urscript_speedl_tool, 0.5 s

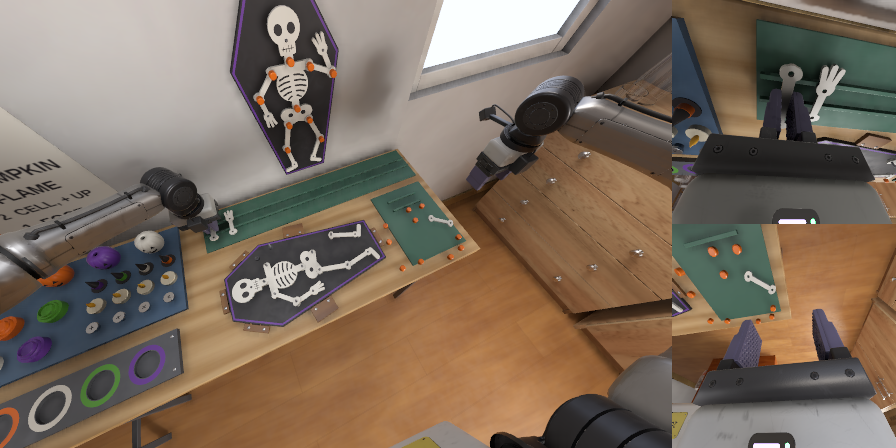R 358 406 358, 0 100 0, 91 0 41, 64. L -349 542 302, -2 100 7, 92 0 39, 11. Camera 584, 0 87 49, 100 0 0

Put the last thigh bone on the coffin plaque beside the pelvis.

speedl(in_tool([0.000, 0.000, 0.000, 0.00, 0.00, 0.00]), a=5) # right
rq_move(81) # right
speedl(in_tool([-0.121, 0.216, -0.041, -0.06, 0.01, 0.93]), a=5) # left
rq_move(255) # left
